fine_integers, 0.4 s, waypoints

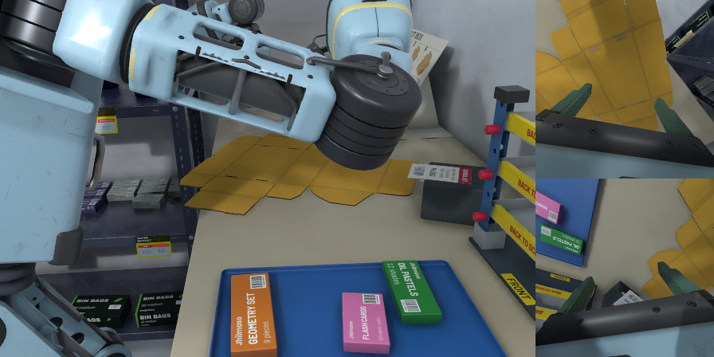R 493 -236 201, 0 -1 -100, 0 100 -1, 110. L 535 167 171, 0 0 -100, 0 100 0, 110. Base. Camera -72 -806 454, 50 77 -40, 82 -56 -5
49269,-23633,20073,-1,31405,-83,11000,53509,16701,17108,-1,31401,-27,11000,0,0,0

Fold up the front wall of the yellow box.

49366,-23591,20085,6,31394,-8,11000,53127,17205,16708,1496,31425,-56,11000,42,-38,-7
